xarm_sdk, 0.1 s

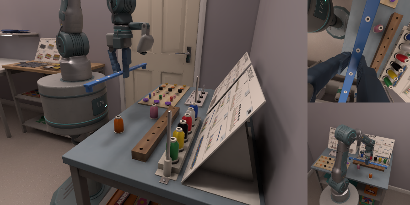R 396 -177 226, 0 0 -100, 100 -9 0, 20. Base. Camera 716 -834 395, -27 89 -37, 95 30 1
arm.set_servo_cartesian([396.5, -177.0, 226.1, -179.9, 0.3, 84.8])
arm.set_gripper_position(193)
base.move(0.0, 0.0, 0.0)

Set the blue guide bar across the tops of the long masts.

arm.set_servo_cartesian([449.1, -186.3, 235.5, -179.9, 0.1, 84.8])
arm.set_gripper_position(82)
base.move(0.0, -0.1, 0.0)
